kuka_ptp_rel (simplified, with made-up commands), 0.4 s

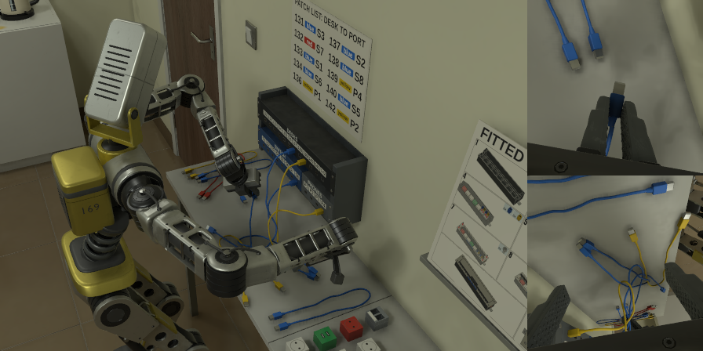R joints 102 80 -105 87 124 -83 -85, 413 -389 186, 2 53 -85, -100 3 0, 100. L joints 96 13 -117 107 58 -83 -20, 457 62 92, 51 24 -83, 77 -56 31, 14. Torso joints 378. Base. Camera -209 -1341 1245, 37 73 -57, 89 -45 0

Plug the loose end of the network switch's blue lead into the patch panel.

R: PTP_REL {A1 0.14, A2 0.01, A3 0.08, A4 0.04, A5 -0.02, A6 -0.17, A7 0.15}
L: PTP_REL {A1 8.58, A2 -1.59, A3 9.01, A4 -2.21, A5 11.05, A6 -5.12, A7 -8.59}
L: GRIP(0.0)
SET_torso({t1 -1.2})
